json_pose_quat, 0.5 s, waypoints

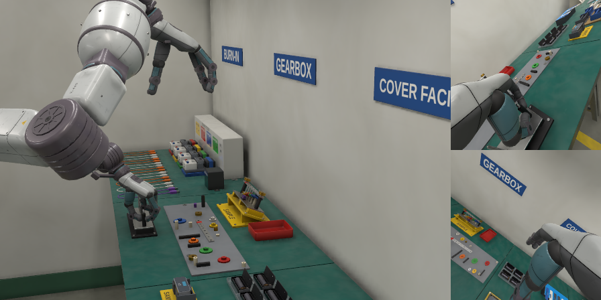R 630 -289 540, 0 0 -100, 100 0 0, 119, tips 21 -14 152, 30 130 154, 6 130 155. L 602 138 47, 8 -6 -100, -80 59 -10, 3, tips 24 -40 133, 27 -71 136, 9 -56 79. Base. Camera 266 -1655 691, 32 92 -22, 94 -34 -2
{"right": {"position": [0.630, -0.289, 0.540], "rotation": [0.001, -0.707, -0.707, -0.001], "gripper": 0.119, "thumb": [0.021, -0.014, 0.152], "index": [0.030, 0.130, 0.154], "middle": [0.006, 0.130, 0.155]}, "left": {"position": [0.602, 0.138, 0.047], "rotation": [0.021, -0.450, 0.892, -0.044], "gripper": 0.003, "thumb": [0.024, -0.040, 0.133], "index": [0.027, -0.071, 0.136], "middle": [0.009, -0.056, 0.079]}, "base": [0.000, 0.000, 0.000]}

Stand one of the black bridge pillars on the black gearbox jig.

{"left": {"position": [0.606, 0.137, 0.092], "gripper": 0.013, "thumb": [0.024, -0.035, 0.133], "index": [0.026, -0.080, 0.135], "middle": [0.009, -0.056, 0.086]}}
